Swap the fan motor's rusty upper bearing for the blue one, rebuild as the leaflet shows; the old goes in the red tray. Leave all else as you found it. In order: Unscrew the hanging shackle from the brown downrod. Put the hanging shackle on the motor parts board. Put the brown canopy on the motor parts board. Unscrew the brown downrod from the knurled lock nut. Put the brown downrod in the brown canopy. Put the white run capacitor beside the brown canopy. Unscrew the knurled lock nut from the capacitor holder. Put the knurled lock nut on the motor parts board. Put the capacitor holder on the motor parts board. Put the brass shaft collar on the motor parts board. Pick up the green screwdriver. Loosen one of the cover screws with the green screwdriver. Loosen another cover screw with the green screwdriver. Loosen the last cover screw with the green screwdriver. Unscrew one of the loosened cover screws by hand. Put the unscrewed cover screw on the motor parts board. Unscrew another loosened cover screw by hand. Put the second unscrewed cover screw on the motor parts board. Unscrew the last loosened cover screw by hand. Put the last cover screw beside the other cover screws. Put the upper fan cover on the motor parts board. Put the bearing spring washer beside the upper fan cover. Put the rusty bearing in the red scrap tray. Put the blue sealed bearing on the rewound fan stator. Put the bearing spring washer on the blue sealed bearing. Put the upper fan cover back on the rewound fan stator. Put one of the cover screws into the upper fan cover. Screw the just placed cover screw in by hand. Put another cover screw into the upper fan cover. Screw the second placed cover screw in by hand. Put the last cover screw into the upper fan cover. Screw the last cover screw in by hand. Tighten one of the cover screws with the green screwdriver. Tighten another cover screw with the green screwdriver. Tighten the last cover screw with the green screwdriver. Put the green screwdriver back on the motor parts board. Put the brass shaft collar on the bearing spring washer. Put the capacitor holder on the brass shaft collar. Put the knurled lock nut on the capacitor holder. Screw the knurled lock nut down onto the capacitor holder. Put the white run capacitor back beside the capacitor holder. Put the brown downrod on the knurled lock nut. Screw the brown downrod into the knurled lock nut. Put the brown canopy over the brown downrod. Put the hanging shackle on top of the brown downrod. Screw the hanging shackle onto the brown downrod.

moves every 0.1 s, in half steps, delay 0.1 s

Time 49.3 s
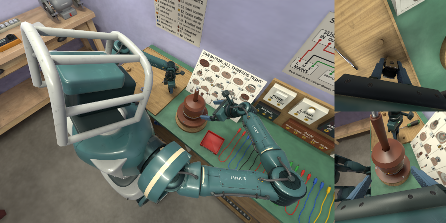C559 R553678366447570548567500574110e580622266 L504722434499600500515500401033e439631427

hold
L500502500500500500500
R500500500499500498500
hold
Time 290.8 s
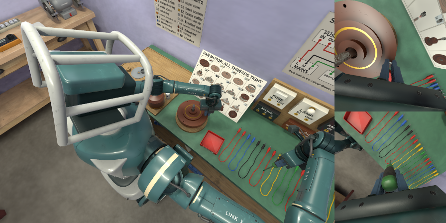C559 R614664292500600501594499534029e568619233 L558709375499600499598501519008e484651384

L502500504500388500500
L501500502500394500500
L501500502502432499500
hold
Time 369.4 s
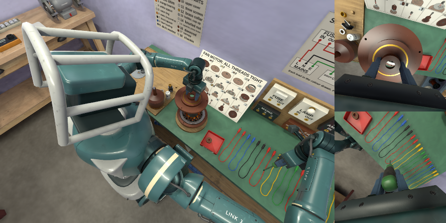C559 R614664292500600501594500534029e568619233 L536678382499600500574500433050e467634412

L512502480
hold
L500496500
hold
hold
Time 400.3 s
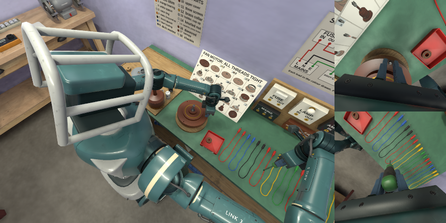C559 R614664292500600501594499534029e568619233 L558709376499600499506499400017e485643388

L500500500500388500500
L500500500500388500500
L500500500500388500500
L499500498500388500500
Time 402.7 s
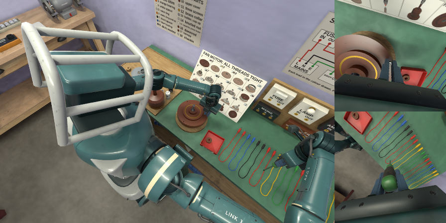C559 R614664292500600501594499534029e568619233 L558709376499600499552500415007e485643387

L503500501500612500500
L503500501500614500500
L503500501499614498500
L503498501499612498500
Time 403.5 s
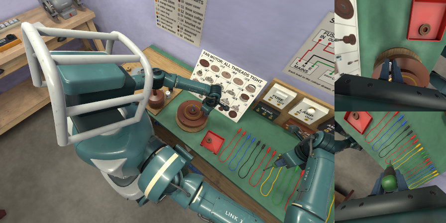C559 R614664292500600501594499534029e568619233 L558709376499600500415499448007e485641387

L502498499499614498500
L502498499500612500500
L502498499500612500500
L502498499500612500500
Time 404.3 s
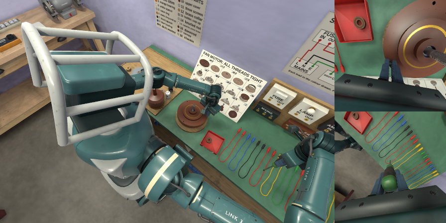C559 R614664292500600501594499534029e568619233 L558709376499600500465500594007e486640388

L502498499500520500500
L500500500500438500500e497510499
L499500498500396500500
L500502500500388500500
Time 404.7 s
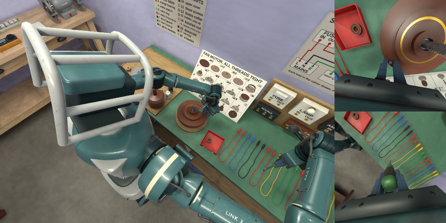C559 R614664292500600501594499534029e568619233 L558709375499600500436500577016e485641387

L500500500499388498500
L500500500499386498500
L500500500500386500500
L500500500500386500500
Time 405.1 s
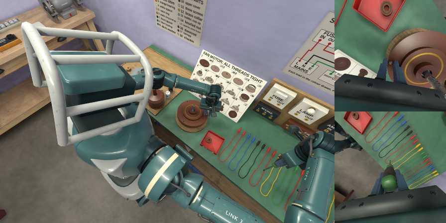C559 R614664292500600501594500534029e568619233 L558709376500600500400500504016e485641388

L500500500500388500500
L498500501500388500500
L500500500500388500500
L500500500500388500500
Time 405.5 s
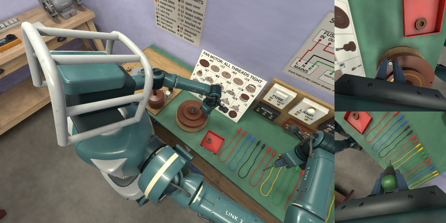C559 R614664292500600501594500534029e568619233 L558709376500600500430499429016e485642388

L500500500500388500500
L498500501500388500500
L498500501500388500500
L500500500500388500500
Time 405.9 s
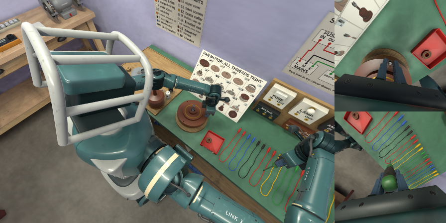C559 R614664292500600501594500534029e568619233 L558709376499600499516499401016e485643388

L500500500500388500500
L500500500500388500500
L500500500500388500500
L500500500500386500500
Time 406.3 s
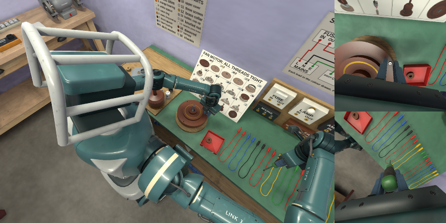C559 R614664292500600501594500534029e568619233 L558709376500600499584500446016e485643388

L500500500500386500500
L500500500500388500500
L499500498500388500500
L499500498500388500500
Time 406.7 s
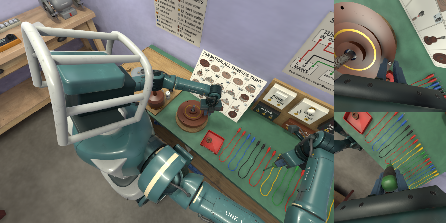C559 R614664292500600501594500534029e568619233 L558709376500600499599500516016e484644388

L500500500500388500500
L500500500500404500490
L500500500500480500500
L500500500500564500500
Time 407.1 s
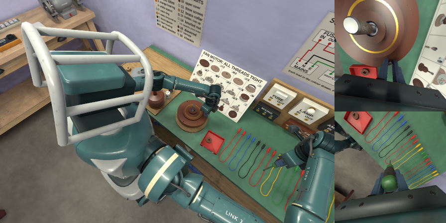C559 R614664292500600501594499534029e568619233 L558709376500600500576500565008e484645387

L500500500500604500500
L500500500500612500500e502502499
L500500500500614500497
L501500502500612500500
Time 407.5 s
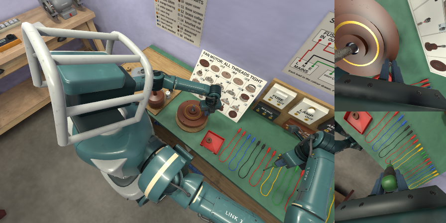C559 R614664292500600501594500534029e568619233 L558709376500600499598500480008e484645388

L501500502500610500500
L501500502502610499500
L501500502502612499500
L501500502500614500500
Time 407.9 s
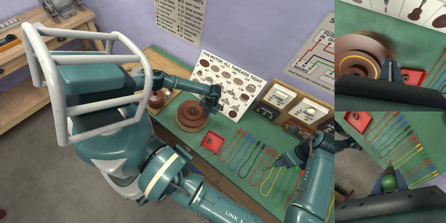C559 R614664292500600501594499534029e568619233 L558709376500600500560500420008e485643388

L503500501500612500500
L503500501500612500500
L503500501500614500500
L503498501500612500500
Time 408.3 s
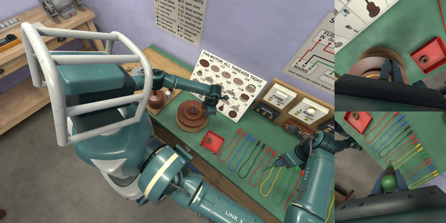C559 R614664292500600501594499534029e568619233 L558709376499600499481499402008e485642387

L503498501499612498500
L503498501499610498500
L503498501501612497500
L503498501502614499500
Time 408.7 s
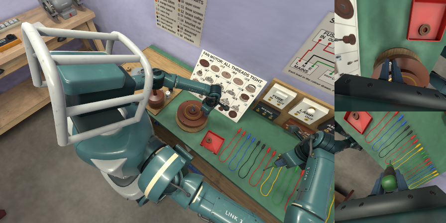C559 R614664292500600501594499534029e568619233 L558709376499600500415499447008e485642388

L502498499500614500500
L502498499500614500500
L502498499499612498500
L502498499499614498500
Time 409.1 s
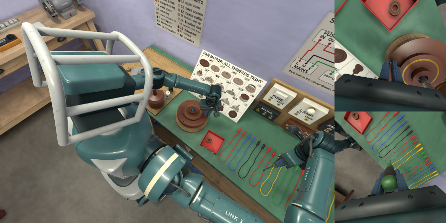C559 R614664292500600501594500534029e568619233 L558709376499600500404499528008e485641388

L502498499500614500500
L502498499500612500500
L502498499500612500500
L502498499500606500500
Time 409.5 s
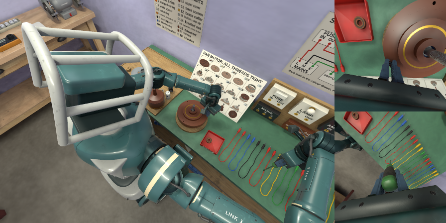C559 R614664292500600501594499534029e568619233 L558709376499600500456500590008e485640388

L502498499500568500500
hold
hold
hold
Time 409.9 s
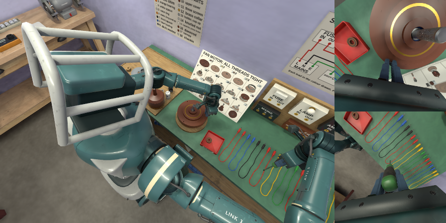C559 R614664292500600501594499534029e568619233 L558709376499600500485500599008e486640388

L502498499500500500509
hold
hold
hold
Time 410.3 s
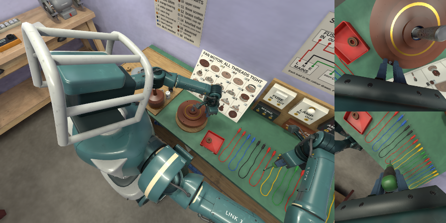C559 R614664292500600501594500534029e568619233 L558709375499600500485500599017e486640387

L497494499
L498482501
L496472502500496500500
L491468505500490500500
L478460514500474500500
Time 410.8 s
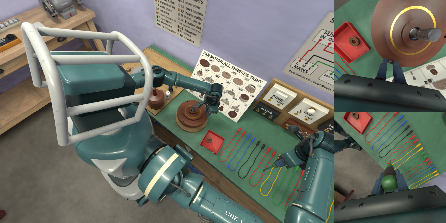C559 R614664292500600501594500534029e568619233 L558705376499600500483500599017e485637390

L459444526500454500500e465476562
L445430534500438500500e453470573
L437424538500430500500e442468574
L430430539500426500500e437468570
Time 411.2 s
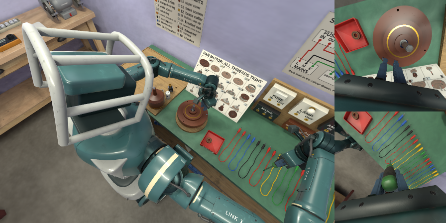C559 R614664292500600501594500534029e568619233 L547690382500600500443500582017e475631405

L426444544498426501500
L417464549498426501500
L410484552498426501500
L407498556498426501500
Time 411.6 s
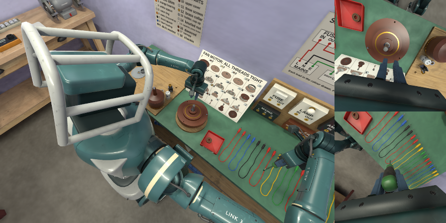C559 R614664292500600501594500534029e568619233 L529681393501600500409501541017e458627419

L404502558499426503500
L402502559499424503500
L403500556501426502500
L403500556500426500500
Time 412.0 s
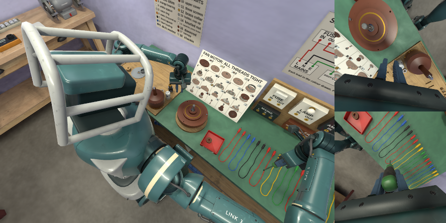C559 R614664292500600501594500534029e568619233 L511681403500600500400500493017e437627427

L406502557498426501500
L406502557498426501500
L406500554499428503500
L406500557501426502500
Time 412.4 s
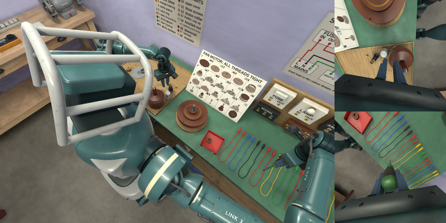C559 R614664292500600501594500534029e568619233 L491681416501600500418501442017e414628430

L406500557500426500500
L406500557500426500500
L405500555499426503500
L406500554501428502500
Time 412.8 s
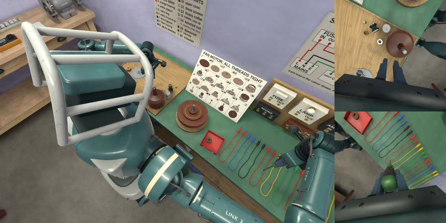C559 R614664292500600501594500534029e568619233 L470681428501600500461501408017e392627425

L406500557500428500500
L404500558500426500500
L406500557500428500500
L407500556501428502500
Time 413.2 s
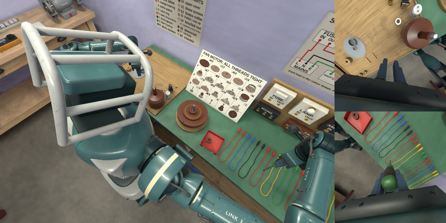C559 R614664292500600501594500534029e568619233 L449681440500600500516500401017e375626417

L407500556501428502500
L406504554500428500500
L410510552500428500500
L422530548500426500500
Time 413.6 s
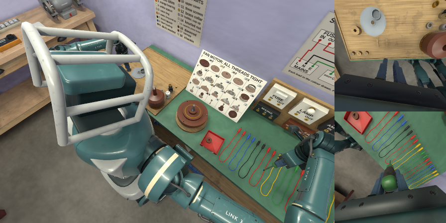C559 R614664292500600501594499534029e568619233 L427682453501600500570500428017e366624409

L433558540501426502500
L444580534501428502500
L447590533500426500500
L450592529500428500500
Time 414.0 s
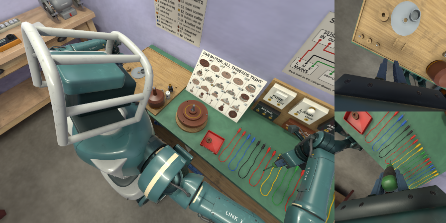C559 R614664292500600501594500534029e568619233 L415695460500600500595500469017e364625407

L451592528501428502500
L459578524503438501500
L471556518502456499500
L483532511502474499500
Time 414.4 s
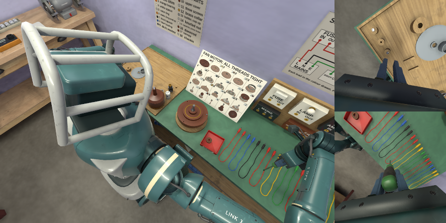C559 R614664292500600501594500534029e568619233 L405713465500600500598500518017e366627410

L493514504
L497502499500498500500
L500498500
hold
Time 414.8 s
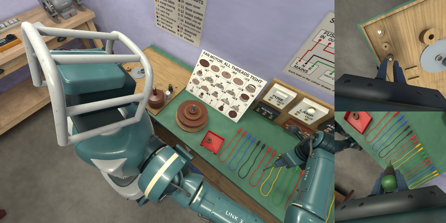C559 R614664292500600501594500534029e568619233 L404716466500600500597500526017e367628410

hold
hold
L500508500
L501514502
L501520502
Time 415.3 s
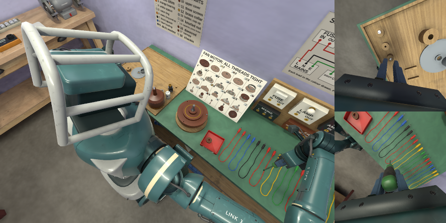C559 R614664292500600501594499534029e568619233 L404717466500600500597500525017e367628410

L501524502
L500520500
L500512500
hold
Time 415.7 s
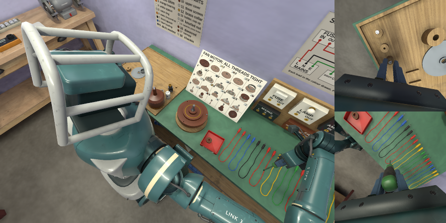C559 R614664292500600501594500534029e568619233 L404721467500600500597500525017e369629412

hold
L501500502500500500490
hold
L500500500
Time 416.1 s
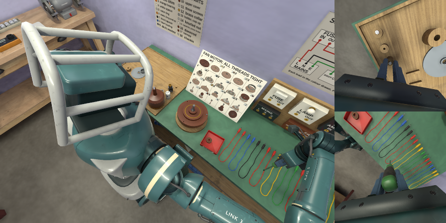C559 R614664292500600501594499534029e568619233 L404721467500600500597500525008e369629412

L500500500500500500497
L500498500
L500494500
L500484500
L500468500
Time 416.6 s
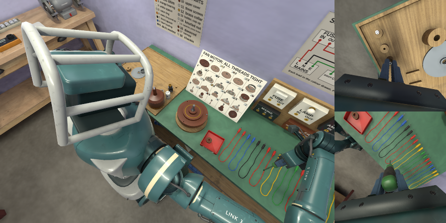C559 R614664292500600501594500534029e568619233 L404721467500600500597500525008e369629411

L500454500
L500458500
L500470500
L500484500
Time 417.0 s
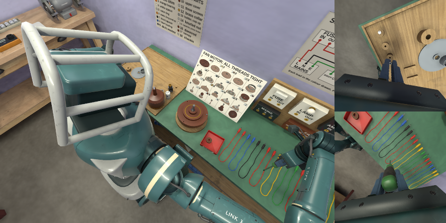C559 R614664292500600501594499534029e568619233 L404712467500600500597500525008e366627409

hold
hold
hold
L512490489
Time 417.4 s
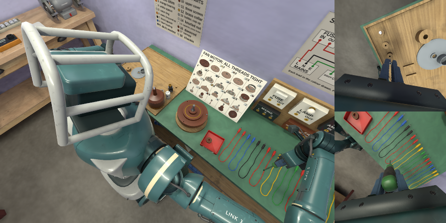C559 R614664292500600501594500534029e568619233 L404711467500600500597500525008e366627409

L525478478
L544460463500498500500
L557448449
L565440443
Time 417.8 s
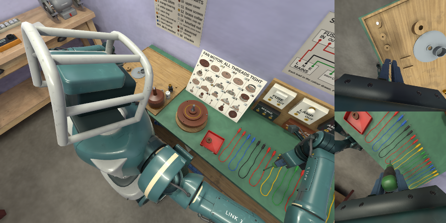C559 R614664292500600501594500534029e568619233 L413703460500600500597500526008e364625407

L566438440500498500500
L567440442
L568440441
L568440441497498499500
